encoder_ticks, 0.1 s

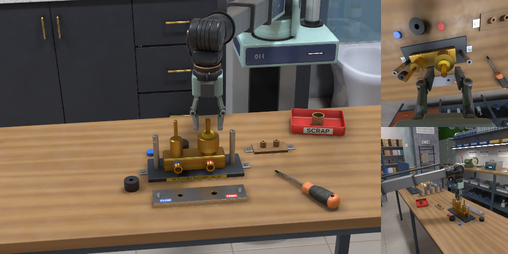R joints 23 100 203 203 0 -100 -16, 838 -327 134, 0 0 -100, 12 99 0, 46. Torso joints 503. Base. Camera 2130 -461 798, -89 6 -46, 8 100 -2
2305,3184,203,203,2050,911,1871,46,503,0,0,2048

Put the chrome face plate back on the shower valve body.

2295,3184,223,223,2050,911,2103,76,503,0,0,2048
